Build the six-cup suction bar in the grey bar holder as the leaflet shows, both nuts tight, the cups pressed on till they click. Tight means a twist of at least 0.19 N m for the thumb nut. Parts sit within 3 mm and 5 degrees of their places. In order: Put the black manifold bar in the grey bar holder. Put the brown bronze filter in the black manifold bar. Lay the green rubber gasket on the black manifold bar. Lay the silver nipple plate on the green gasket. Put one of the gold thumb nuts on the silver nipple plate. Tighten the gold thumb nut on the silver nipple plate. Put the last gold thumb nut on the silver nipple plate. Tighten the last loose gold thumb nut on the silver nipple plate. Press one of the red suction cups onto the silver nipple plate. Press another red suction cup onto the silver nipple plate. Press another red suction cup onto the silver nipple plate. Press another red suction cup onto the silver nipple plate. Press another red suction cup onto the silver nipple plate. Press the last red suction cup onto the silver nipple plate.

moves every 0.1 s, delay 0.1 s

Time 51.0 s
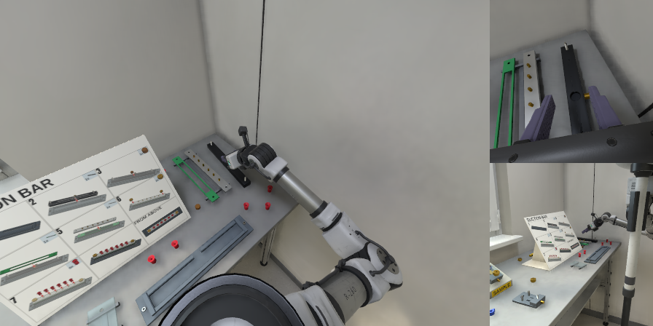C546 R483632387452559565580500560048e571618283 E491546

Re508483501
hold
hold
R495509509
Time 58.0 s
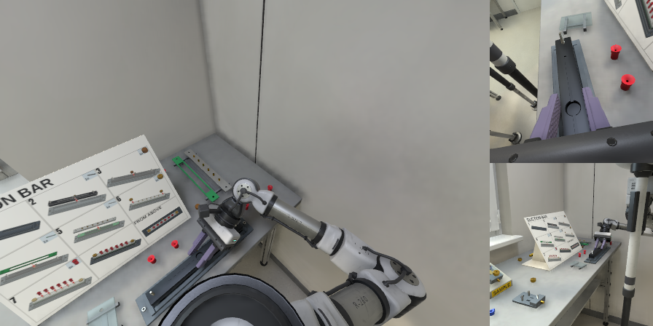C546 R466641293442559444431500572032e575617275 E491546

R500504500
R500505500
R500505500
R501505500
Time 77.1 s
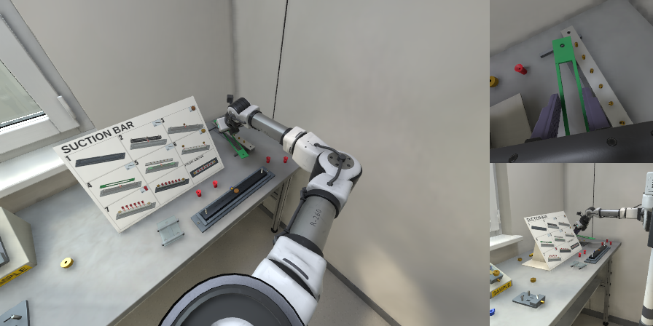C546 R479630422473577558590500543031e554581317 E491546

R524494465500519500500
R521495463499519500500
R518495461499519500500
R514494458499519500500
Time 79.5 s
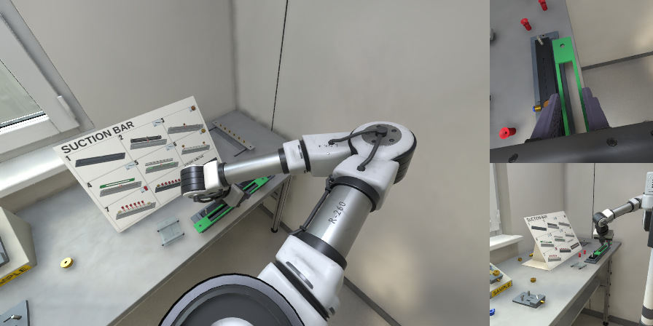C546 R499633344546577544569500428031e557559311 E491546

R500500510
R501501518
R501502524
R502502526
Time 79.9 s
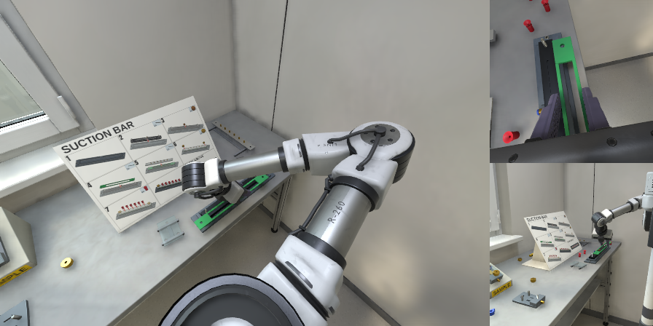C546 R499634349546577544569500428031e557560312 E491546

R501503524
R501503520
R500504514
R500505509
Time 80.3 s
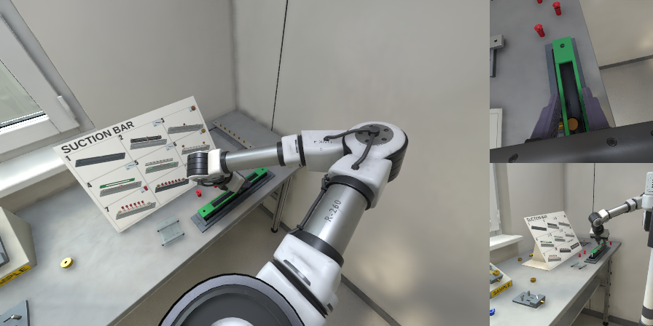C546 R499635358547577544569499428031e555561313 E491546

hold
R500501501
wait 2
R501501500
R501503500
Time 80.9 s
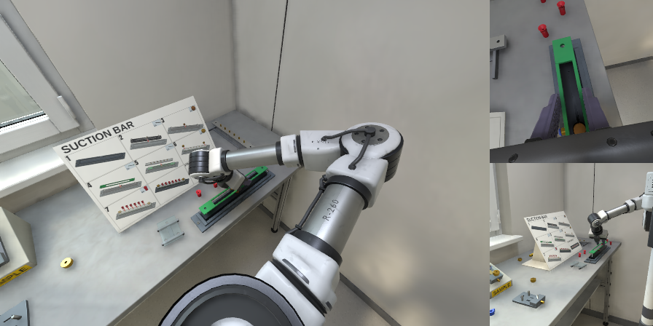C546 R499636360546577545569500428031e555562314 E491546

R500505500
R500507500
R500506500
R500506500500499500500
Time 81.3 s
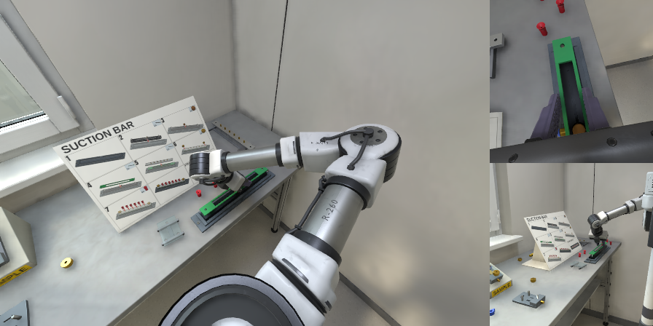C546 R499639360546577544569500428031e555563314 E491546

R500506500
R500506500
R500506500
R500505500
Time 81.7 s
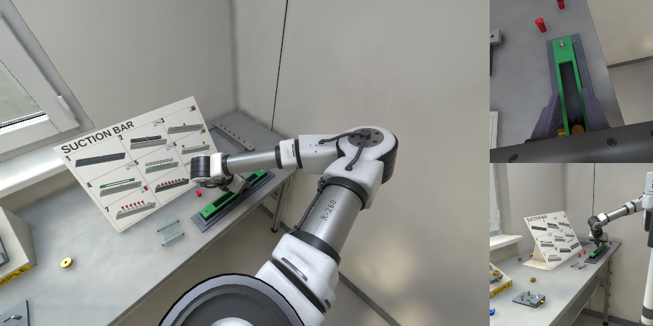C546 R499641360546577545570500429031e555564314 E491546

R500505500
R500506500
R500507500
R500501500
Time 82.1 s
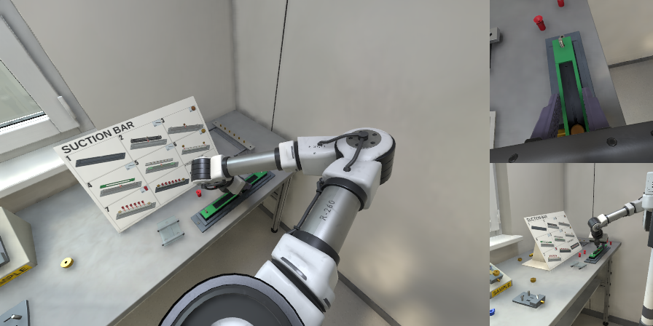C546 R499642361546576546570500429031e555565315 E491546

hold
R500501501
hold
hold
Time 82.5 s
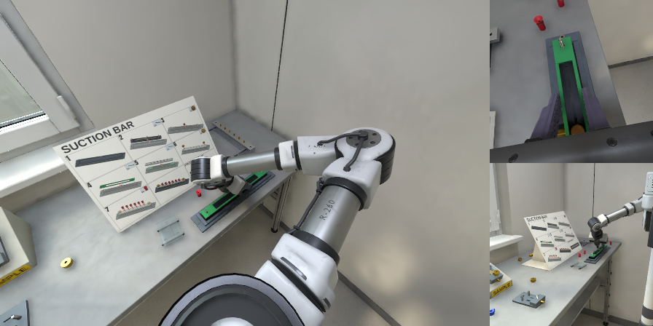C546 R499642360546576545570500429031e555565315 E491546

hold
R500500500
hold
hold
hold
R500500500500500500514
R500500500500500500511
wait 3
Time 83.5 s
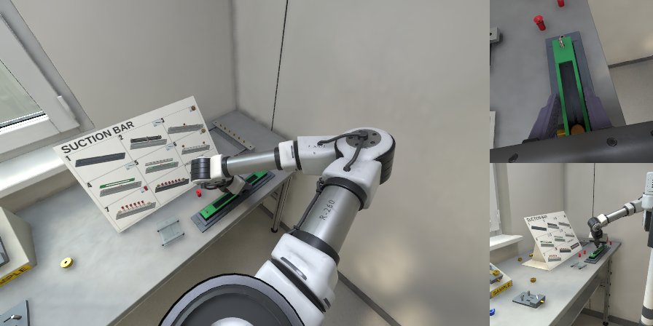C546 R499642360546576545570500429045e555565315 E491546

hold
hold
R500493500
R500484501500500500504
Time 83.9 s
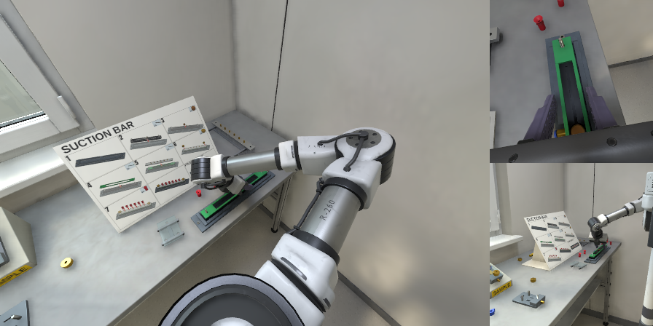C546 R499641360546577545570500429042e555564314 E491546

R499479507500497500500
R498480514500493500500
R497487524500488500500
R496495532500484500500
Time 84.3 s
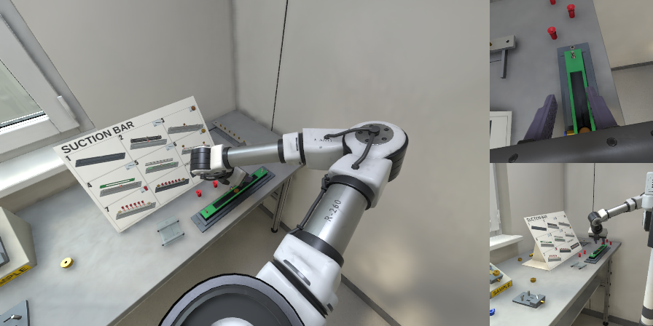C546 R498633366542577549577499436042e556559312 E491546

R495501536500481501500
R495504539500481501500
R495506541499481501500
R494507543499480501500
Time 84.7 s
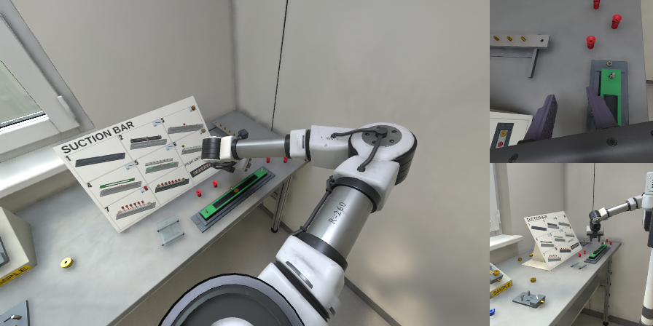C546 R496634382527577557591499458046e558560311 E491546

R495505546499480501500e499504502
R496503548499481501500
R496501548499481501500
R497500547499480501500
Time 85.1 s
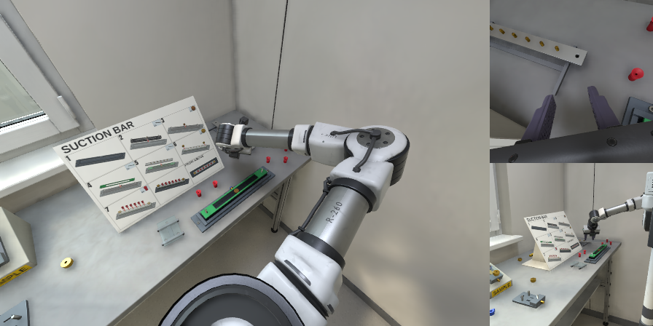C546 R494636402510579561599499485046e557563313 E491546

R497497544499480501500
R496495540500480501500
R495495534500481500500
R495496529501481500500
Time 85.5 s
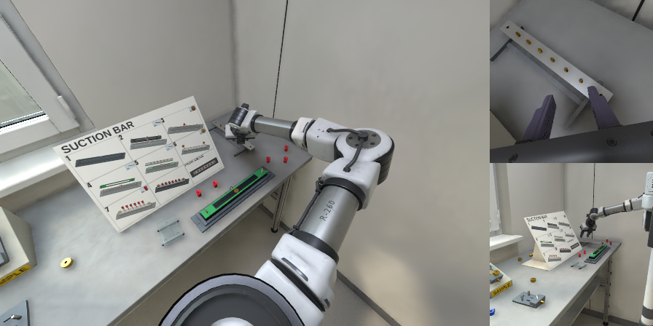C546 R492634419492580560599500514046e554566316 E491546

R495495525501481501500
R496494521501481501500
R494494518501481501500
R494495516502481501500
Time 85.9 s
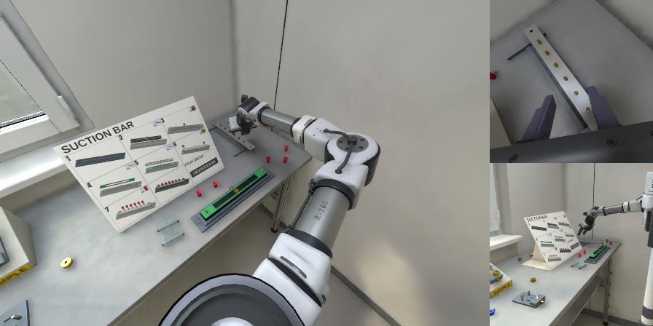C546 R489632428475579556591500540046e551572319 E491546

R495496514502482501500
R496498511502483501500
R495499509502485500500
R497501507501488500500
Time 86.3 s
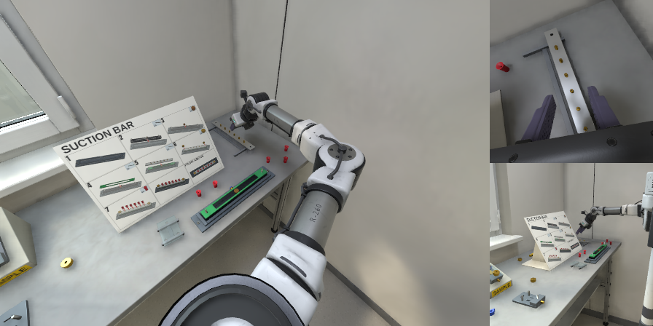C546 R487631433461578550579500562046e548580321 E491546

R497503505501491501500
R498506503501494501500
R499504502
hold
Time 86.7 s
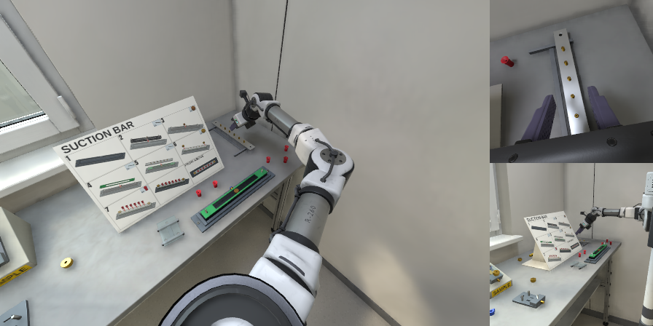C546 R487633434456577546573500569046e546584323 E491546

R500500500
hold
R500501500
R495508505
R488518511500499500500
R485524513
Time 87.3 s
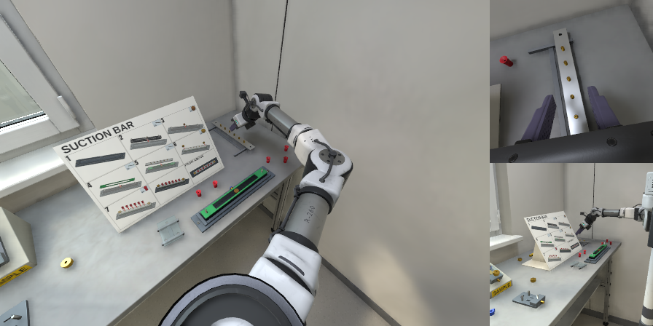C546 R485635436456577546572500569046e542586325 E491546

R488525512
R492521508500500499500
R495517505
R498510502
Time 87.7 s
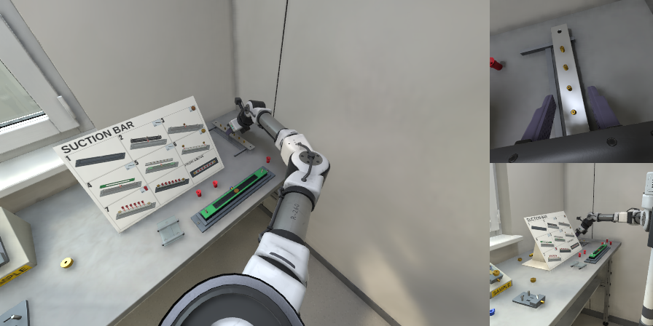C546 R480645440456577546572500570046e535591328 E491546

R500505501
hold
hold
R499500500500500500460
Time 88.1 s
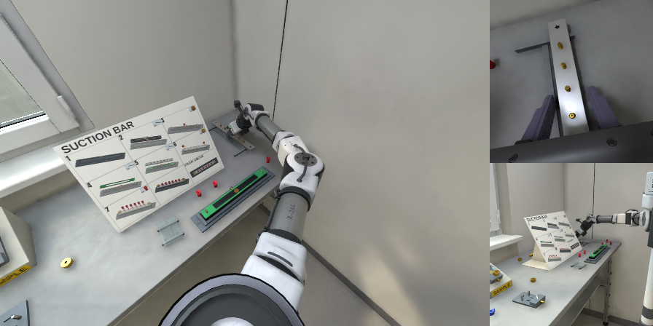C546 R480647440456577546572500570046e534591328 E491546

R500500500500500500460
R500500500500500500460
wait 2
R500500500500500500464
hold
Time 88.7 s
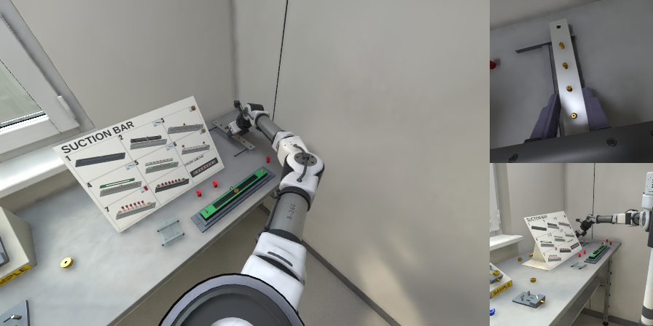C546 R480647440456577546572500570032e534591328 E491546

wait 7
R500500499
R499500499
hold
hold
R501491499500501500500
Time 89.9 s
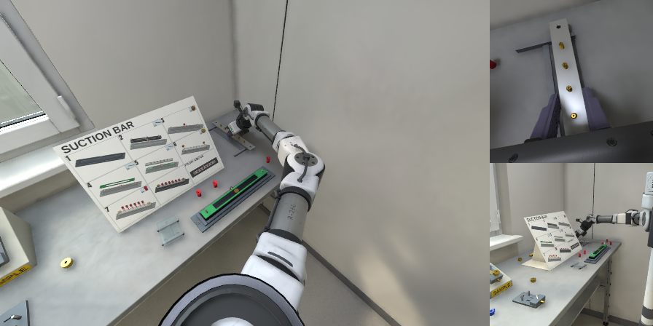C546 R480647440456577546572500569031e535591328 E491546

R503481497500503500500
R509472493501507500500
R514471487500512500500
R518477482500516501500
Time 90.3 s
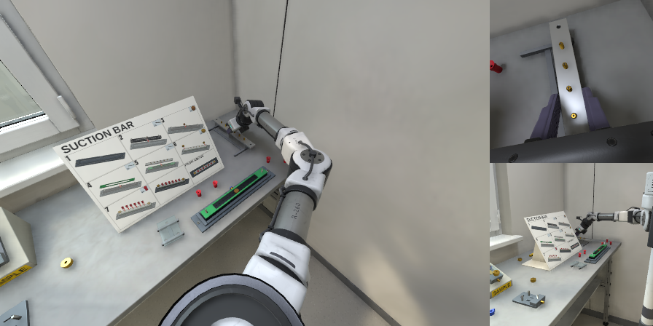C546 R482639438460577550577499564031e542584325 E491546

R519484479500518501500
R519490477500518500500
R517492475499518500500
R516494472499518500500
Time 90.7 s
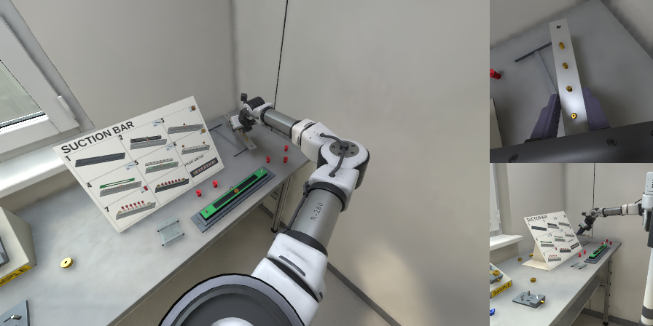C546 R490632429474577559591499542031e553571317 E491546

R514495470500519500500
R512495466500519500500
R510495461499519501500
R507495456499519501500
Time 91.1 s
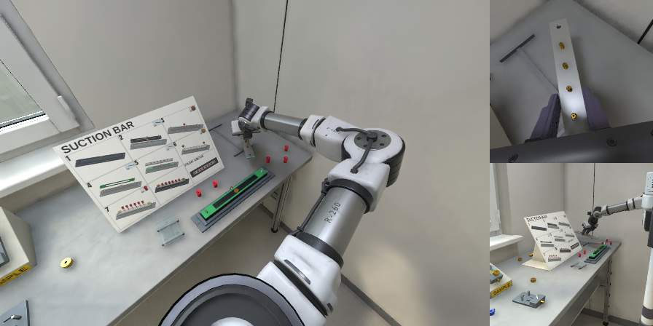C546 R496630416491576564599499515031e559561310 E491546

R503495451500518500500
R500495448500518500500e505484488
R498496447499518500500
R496497446499518500500
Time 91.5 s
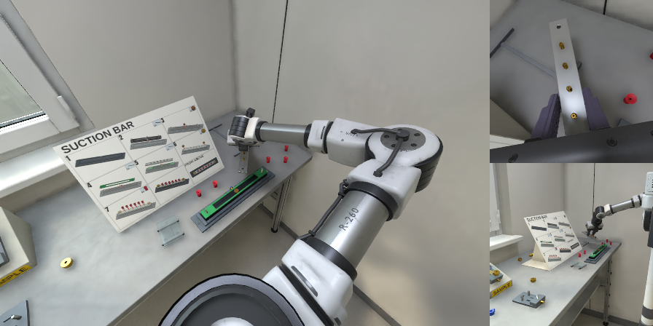C546 R498628395507576564599500489031e563554304 E491546

R495497445499519500500
R496498446499519499500e498502503
R496499448499519499500e499512507
R496501450500519500500
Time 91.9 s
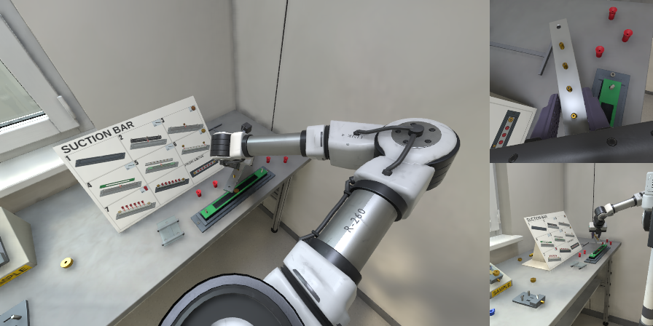C546 R497627372524576560593500463031e563555304 E491546

R496502452500519500500
R496503456499517500500e486498513
R497504460499515499500e485495513
R498506467499513499500e486500513
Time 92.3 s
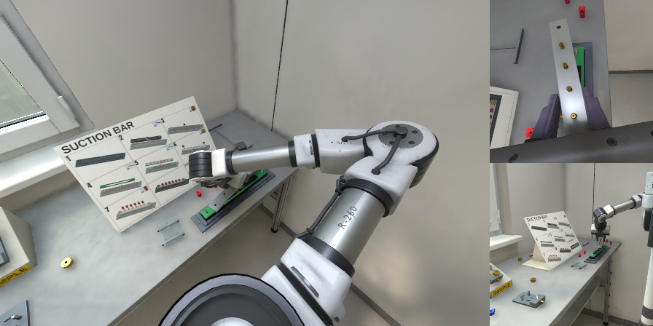C546 R496628352538576552580501440031e558555309 E491546

R498507473499511500500
R498509481499508500500
R499511488499505500500
R499507495
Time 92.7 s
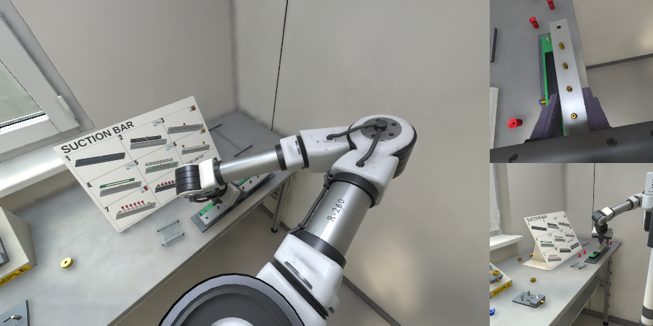C546 R496632342545577546571500429031e555558313 E491546

R500502499500501500500
hold
hold
R498500507
